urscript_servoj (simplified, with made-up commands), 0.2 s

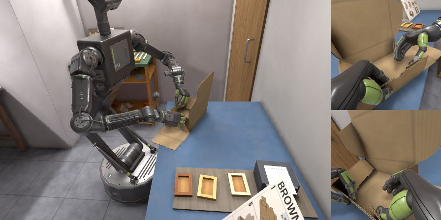R joints 25 46 -47 104 72 -32 42, 452 -72 50, -15 79 -60, 99 14 -6, 38, tips 15 21 124, 21 74 125, 4 75 125, -13 74 121, -28 77 109. L joints 38 42 -60 112 50 -46 45, 421 33 48, -17 -47 -86, -92 40 -4, 0, tips 18 -40 123, 22 -53 126, 5 -49 124, -12 -45 120, -26 -49 109. Torso joints 426. Base. Camera 801 -939 694, -36 76 -54, 92 39 -6
right: servoj([0.4419, 0.7960, -0.8222, 1.8174, 1.2543, -0.5657, 0.7287])
right: rq_move(154)
right: set_thumb([0.015, 0.021, 0.124])
right: set_index([0.021, 0.074, 0.125])
right: set_middle([0.004, 0.075, 0.125])
right: set_ring([-0.013, 0.074, 0.121])
right: set_little([-0.028, 0.077, 0.109])
left: servoj([0.6551, 0.7356, -1.0500, 1.9601, 0.8797, -0.8097, 0.7936])
left: rq_move(255)
left: set_thumb([0.018, -0.040, 0.123])
left: set_index([0.022, -0.053, 0.126])
left: set_middle([0.005, -0.049, 0.124])
left: set_ring([-0.012, -0.045, 0.120])
left: set_little([-0.026, -0.049, 0.109])
set_torso([0.426])
set_base([0.000, 0.000, 0.0000])

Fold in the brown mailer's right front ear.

right: servoj([0.4418, 0.8391, -0.8100, 1.8950, 1.1883, -0.5954, 0.8298])
right: rq_move(149)
right: set_thumb([0.015, 0.020, 0.125])
right: set_middle([0.004, 0.075, 0.126])
right: set_ring([-0.013, 0.074, 0.122])
left: servoj([0.6447, 0.7233, -1.0636, 1.9397, 0.8685, -0.8094, 0.7885])
left: set_thumb([0.020, -0.077, 0.102])
left: set_index([0.019, -0.030, 0.114])
left: set_middle([0.005, -0.041, 0.120])
left: set_ring([-0.011, -0.042, 0.119])
left: set_little([-0.027, -0.050, 0.109])
set_base([0.000, 0.000, -0.0002])
